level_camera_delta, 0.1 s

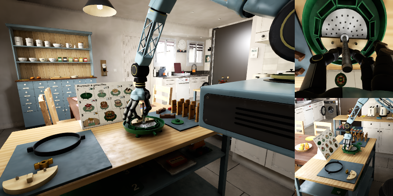R -44 285 874, -1 100 0, -89 -1 -47, 7, tips 0 -16 175, 30 96 176, 0 14 177, -30 95 177. Camera 360, 0 19 98, 100 2 0

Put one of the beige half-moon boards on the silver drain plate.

R500500500500500500493t500503499i500499500m500494498r500500500
